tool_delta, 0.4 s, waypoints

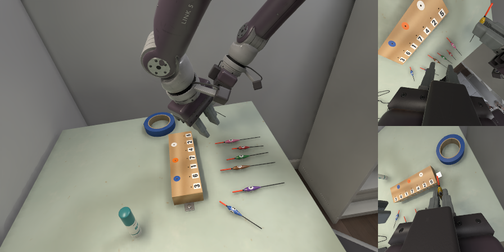R 16 377 553, -58 81 -10, 10 19 98, 11. L 11 342 408, 32 93 20, 67 -37 65, 30. Camera 496, -7 64 77, 99 11 0

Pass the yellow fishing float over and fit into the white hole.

R505481480519525481498 L561546468483525513500
